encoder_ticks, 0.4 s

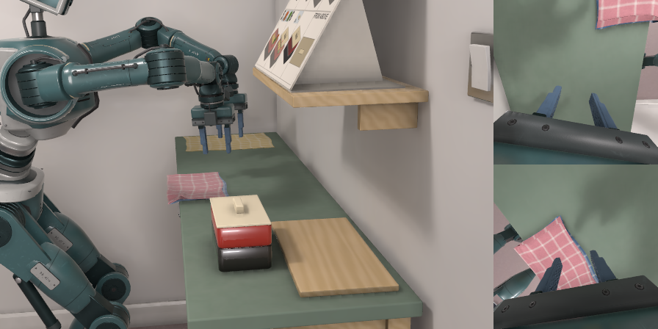R joints 98 25 -102 96 -87 77 -2, 477 -64 892, 8 4 -100, 95 -32 6, 54. L joints 110 26 -124 80 -64 66 -66, 545 147 890, 3 -8 -100, -95 32 -5, 53. Torso joints 331. Base. Camera 272 -1786 1281, 16 96 -24, 99 -17 -2
3165,2334,891,3135,1062,2927,2028,54,3297,2343,638,2954,1319,2794,1301,53,331,0,0,2048

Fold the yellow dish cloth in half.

3136,2228,907,2977,1095,2938,2017,54,3232,2313,662,2758,1348,2877,1117,53,331,0,0,2048
